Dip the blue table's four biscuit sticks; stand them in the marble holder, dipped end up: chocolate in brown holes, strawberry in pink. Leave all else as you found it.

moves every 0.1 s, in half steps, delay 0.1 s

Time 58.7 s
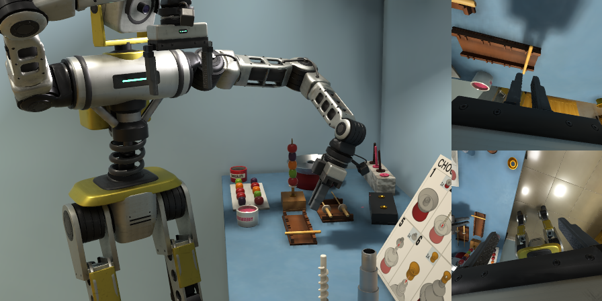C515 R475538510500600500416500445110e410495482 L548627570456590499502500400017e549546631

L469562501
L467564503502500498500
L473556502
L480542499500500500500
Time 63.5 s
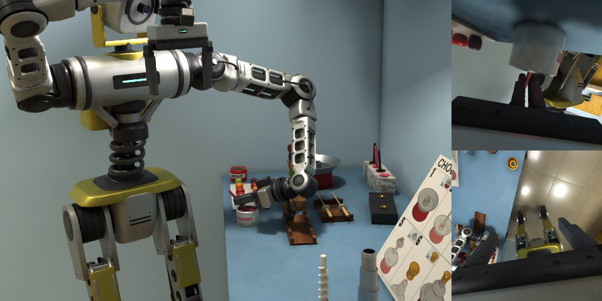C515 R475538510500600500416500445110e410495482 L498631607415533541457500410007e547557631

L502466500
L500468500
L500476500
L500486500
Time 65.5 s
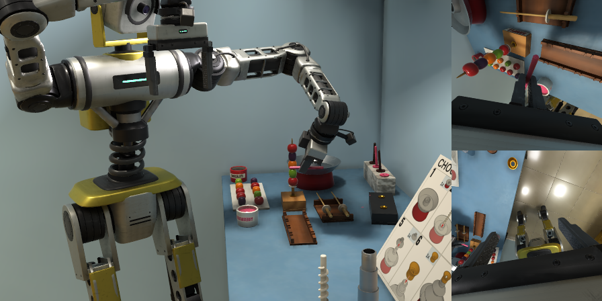C515 R475538510500600500416500445110e410495482 L553609605480584550489549414007e545534641

L625490539508492426500
L624490549506492426500
L620490561504492428500
L614490568502492429500
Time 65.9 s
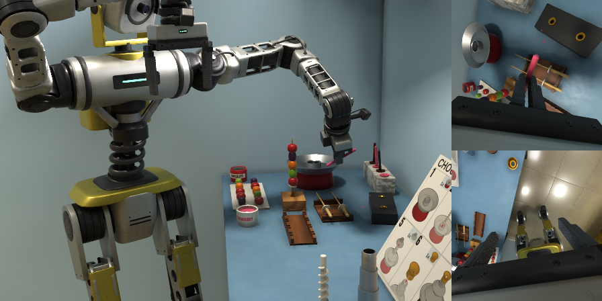C515 R475538510500600500416500445110e410495482 L580606615522581554523550416007e542528644

L608492579499492435500
L601496588496492439500e483478517
L592502594493492444500
L583508597490492448500
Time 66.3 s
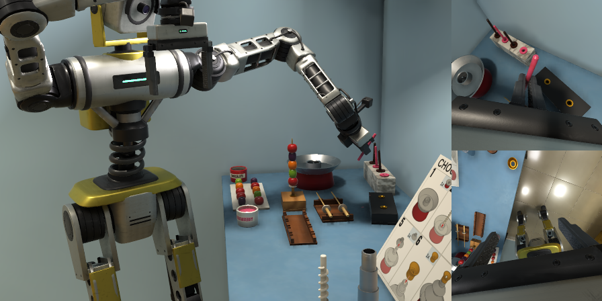C515 R475537510500600500416500445110e410495482 L602604633552565555548531418007e539524648

L573518597490494452500
L563528596490498454500
L548534579490500462500
L529536558492500474500
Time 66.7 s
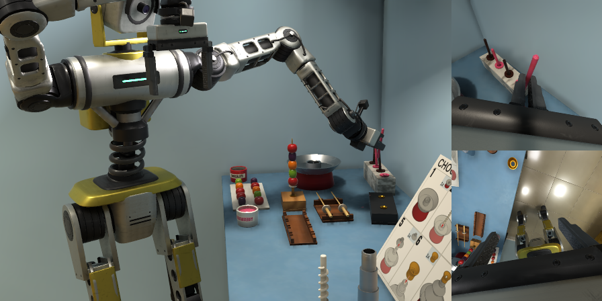C515 R475538510500600500416500445110e410495482 L616609652570548552557506418007e540525647

L516530535496500485500
L507522519499500494500
L503512509500500498500
hold
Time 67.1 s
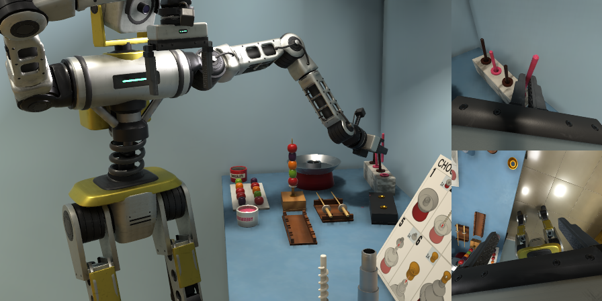C515 R475538510500600500416500445110e410495482 L619613657573544552558500418007e542529645

hold
hold
hold
L503512505
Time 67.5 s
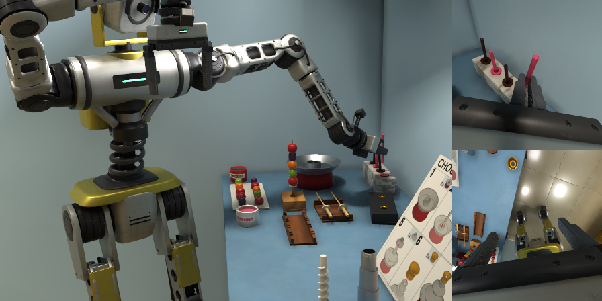C515 R475538510500600500416500445110e410495482 L619614657573544552558500418007e542529645

L507524507
L509532508
L509532508
L507526505
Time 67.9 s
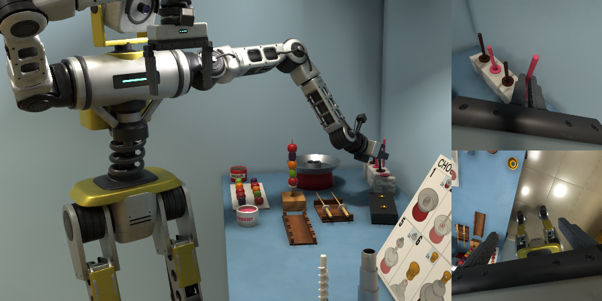C515 R475538510500600500416500445110e410495482 L620620659573544552558500418007e544534643

L506518503
L502516502
L500518500
L500520500
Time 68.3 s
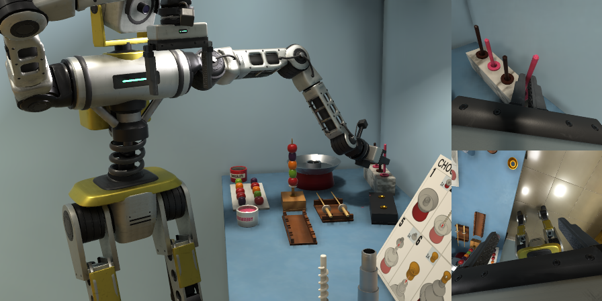C515 R475538510500600500416500445110e410495482 L621624659573544552558500418007e545538641

L500524500
L500526500
L500526500
L500520500
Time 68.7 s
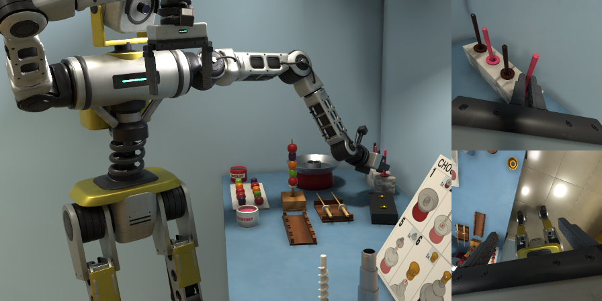C515 R475538510500600500416500445110e410495482 L621629659573544552558500418007e546542639

L498514500
L500508500
hold
hold
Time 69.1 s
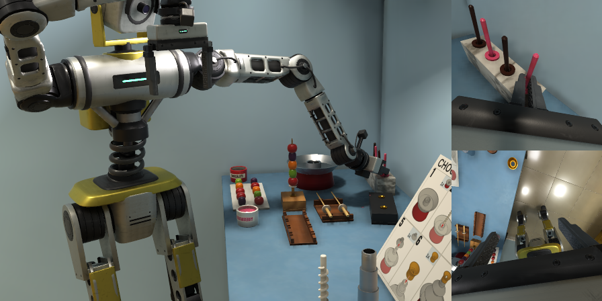C515 R475538510500600500416500445110e410495482 L621631659573544552558500418007e546544638

hold
L500500500500500500521
hold
hold
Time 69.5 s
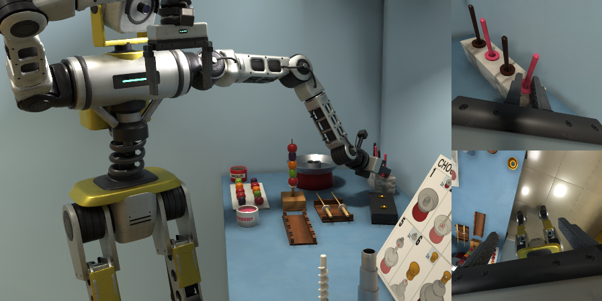C515 R475538510500600500416500445110e410495482 L621631659573544552558500418028e546544638

hold
L498500500
L494496497
L487490492
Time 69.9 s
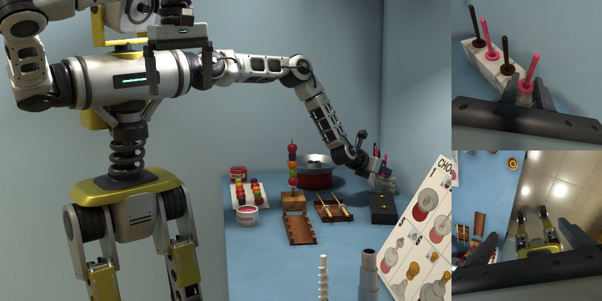C515 R475538510500600500416500445110e410495482 L621631659573544552558500418028e546543639

L480478485
L473472477
L475466467
L477462456
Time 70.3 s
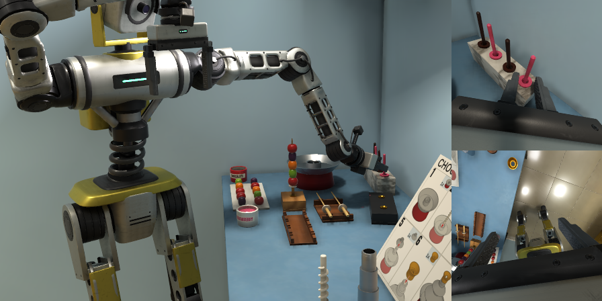C515 R475538510500600500416500445110e410495482 L616625654573544552558500418028e545537642

L479458444
L480456438
L483462444
L487472457
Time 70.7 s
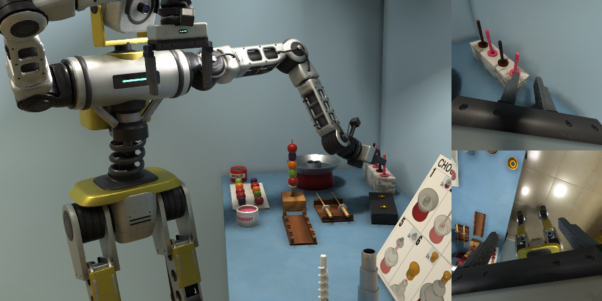C515 R475538510500600500416500445110e410495482 L611616642573544552558500418028e543532644

L492482472
L495488483
hold
hold
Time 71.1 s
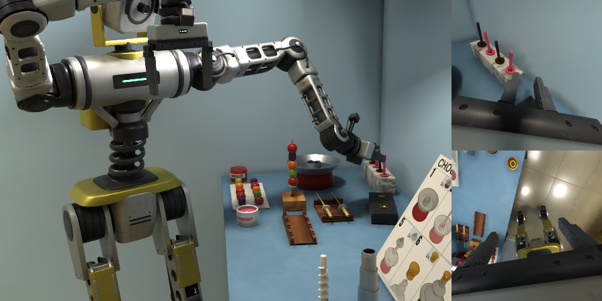C515 R475538510500600500416500445110e410495482 L610613637573544552558500418028e543531644

hold
hold
hold
hold
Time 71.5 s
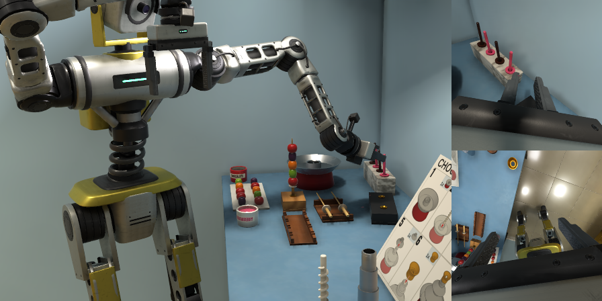C515 R475538510500600500416500445110e410495482 L610613638573544552558500418028e543531644

hold
hold
hold
hold
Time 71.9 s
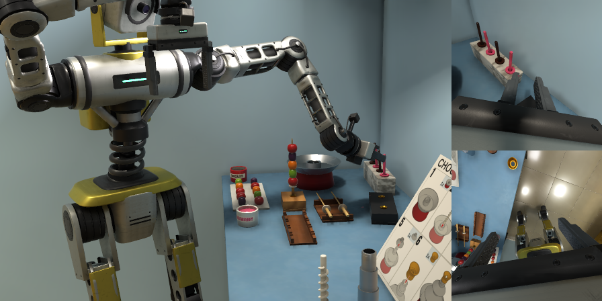C515 R475538510500600500416500445110e410495482 L610613638573544552558500418028e543531644

hold
hold
hold
hold
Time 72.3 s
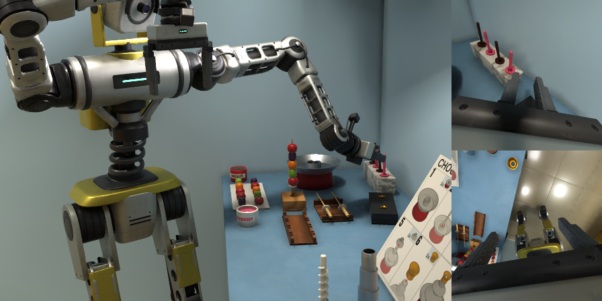C515 R475538510500600500416500445110e410495482 L610613638573544552558500418028e543531644

hold
hold
hold
hold
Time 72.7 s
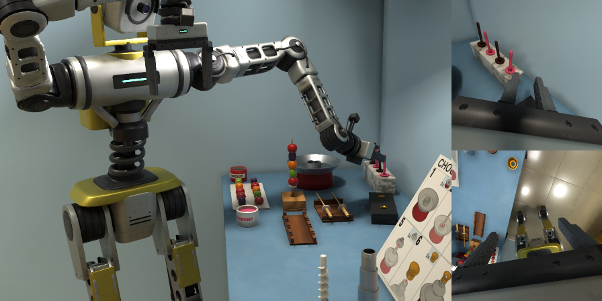C515 R475538510500600500416500445110e410495482 L610613638573544552558500418028e543531644

hold
hold
hold
hold
